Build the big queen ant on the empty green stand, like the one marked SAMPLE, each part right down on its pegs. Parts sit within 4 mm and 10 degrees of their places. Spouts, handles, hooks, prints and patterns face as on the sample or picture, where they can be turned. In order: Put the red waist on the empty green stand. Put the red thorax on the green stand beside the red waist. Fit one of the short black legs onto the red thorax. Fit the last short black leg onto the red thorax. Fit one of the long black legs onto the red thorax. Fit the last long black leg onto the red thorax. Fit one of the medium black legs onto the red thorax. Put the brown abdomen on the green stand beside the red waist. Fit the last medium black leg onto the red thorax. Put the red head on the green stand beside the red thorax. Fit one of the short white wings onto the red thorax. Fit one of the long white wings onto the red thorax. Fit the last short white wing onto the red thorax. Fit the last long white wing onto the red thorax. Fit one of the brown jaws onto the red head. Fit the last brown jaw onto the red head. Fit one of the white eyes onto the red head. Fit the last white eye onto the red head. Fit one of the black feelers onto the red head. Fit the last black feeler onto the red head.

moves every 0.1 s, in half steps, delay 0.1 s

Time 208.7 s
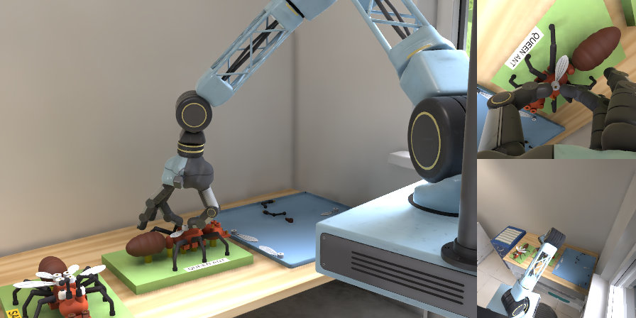C513 R467620597488599506403487523011t500481657i530595676m500515659r470596676e560474586

R500470500i500517491r500517491
R500480500t500500501i500521487r500521487
R500492500i500517489m500501501r500517488
Ri500511492r500512491
Ri500507494r500507494
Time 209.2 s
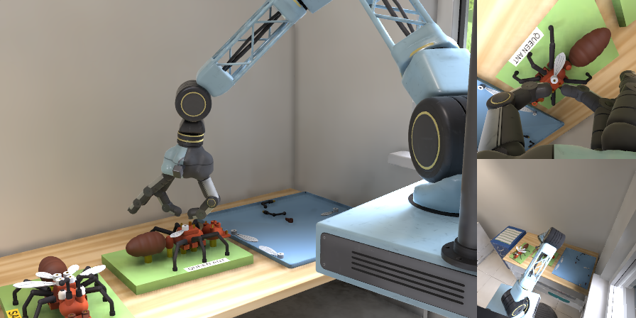C513 R467615597488599506403487523015t500480658i530620661m500518660r470619662e563471584

Rr500503497
Ri500505496
R500498500t500499500i500505496m500501500
R504488509500502500500t500497500m500502500r500501499
R513476520501508502500i500503497
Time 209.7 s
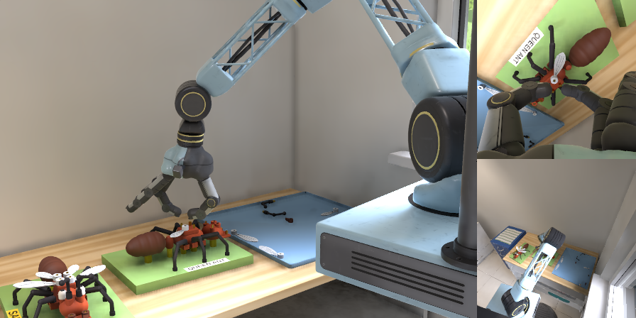C513 R467615597488599506403487523016t500480658i530623659m500519660r470624657e563471584

R529486548502518503500e533492500
R546508575502526506500
R560528600502532506500
R563534608503536508500
R563538608502538509500e534518522
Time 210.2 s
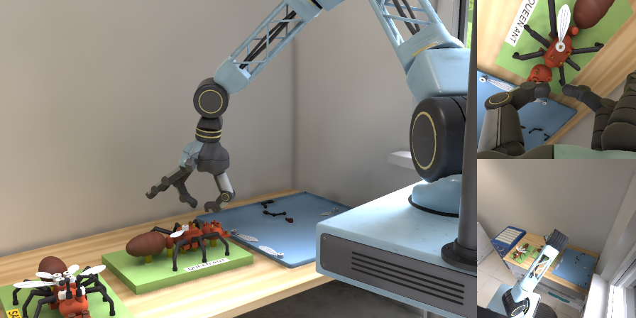C513 R477616614486598510411483542020t500477658i530624657m500520660r470624657e570470585

R566540608502538509500e535524526
R562542603502534509500e529526526
R553542590504530509500e518526521
R539542566503524508500
R528540544502516503500
